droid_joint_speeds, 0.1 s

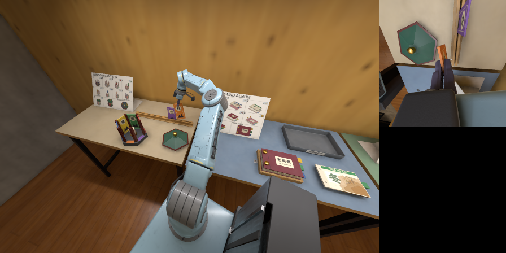R joints -97 -66 -112 63 -72 95 -84, 453 -506 208, 18 19 -97, 46 -89 -9, 3. Torso joints 587. Camera -18 114 738, 37 -62 -69, -86 -52 0

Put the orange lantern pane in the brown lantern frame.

[-0.53, 0.48, -0.65, -0.07, -0.52, 1.25, -1.50, 1.00, 0.000]
